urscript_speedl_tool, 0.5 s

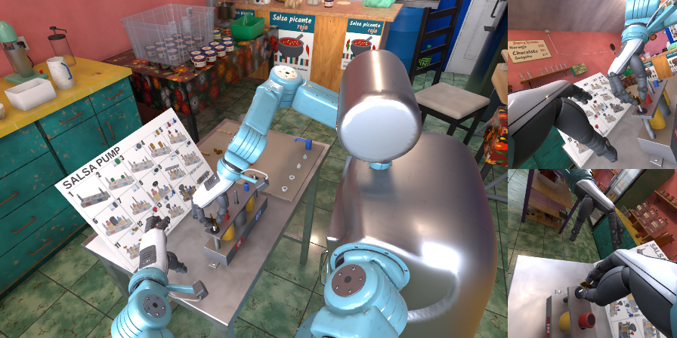R -118 573 499, 0 100 0, -94 0 -35, 8, tips 16 34 124, 21 56 125, 4 57 126. L -197 554 415, 9 77 64, 40 56 -73, 96, tips 15 12 123, 21 -106 124, 4 -106 125. Base. Camera 730, -2 63 77, 100 3 0

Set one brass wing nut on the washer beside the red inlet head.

speedl(in_tool([-0.002, 0.000, 0.008, -0.01, 0.04, 0.00]), a=5) # right
rq_move(255) # right
set_thumb([0.000, 0.000, 0.000]) # right
set_index([0.000, 0.000, 0.000]) # right
set_middle([0.000, 0.000, 0.000]) # right
speedl(in_tool([0.000, 0.000, 0.000, 0.00, 0.00, 0.00]), a=5) # left
rq_move(0) # left
set_thumb([0.000, 0.000, 0.000]) # left
set_index([0.000, 0.000, 0.000]) # left
set_middle([0.000, 0.000, 0.000]) # left
set_base([0.000, 0.000, 0.000])
